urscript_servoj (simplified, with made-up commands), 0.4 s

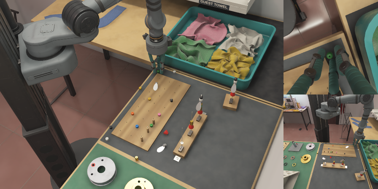R joints 13 -31 71 107 0 2 47, 522 67 817, 0 0 -100, 49 87 0, 25. Torso joints 905. Base. Camera 185 -996 1908, 14 64 -75, 95 -31 -9
servoj([0.2249, -0.5430, 1.2321, 1.8754, -0.0071, 0.0433, 0.8146])
rq_move(206)
set_torso([0.905])
set_base([0.000, 0.000, 0.0000])

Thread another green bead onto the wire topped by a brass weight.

servoj([0.2227, -0.5416, 1.2407, 1.8712, -0.0126, 0.0346, 0.8240])
